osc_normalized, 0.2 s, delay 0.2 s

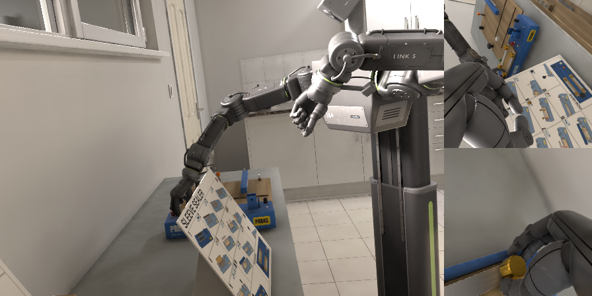R 602 -262 83, -1 0 -100, 98 17 -1, 23, tips 10 21 104, 20 57 106, 4 56 105, -8 34 52, -18 33 46. L 471 268 368, 57 -2 -82, 34 92 21, 0, tips 15 -31 91, 16 -48 92, 6 -37 62, -8 -34 56, -18 -33 50. Base. Camera 1010 1031 535, -40 -90 -18, -90 42 -13

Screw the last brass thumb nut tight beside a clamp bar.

[0.005, -0.001, 0.004, -0.007, -0.001, 0.412, 0.52, 0.012, 0.026, 0.000, 0.000, -0.027, -0.007, 0.006, -0.020, -0.001, 0.001, -0.001, 0.030, -0.003, 0.001, 0.029, 0.000, 0.000, 0.000, 0.000, 0.000, 0.000, 1.00, 0.000, 0.000, 0.000, 0.000, 0.000, 0.000, 0.000, 0.000, 0.000, 0.000, 0.000, 0.000, 0.000, 0.000, 0.000, 0.000, 0.000, 0.000]
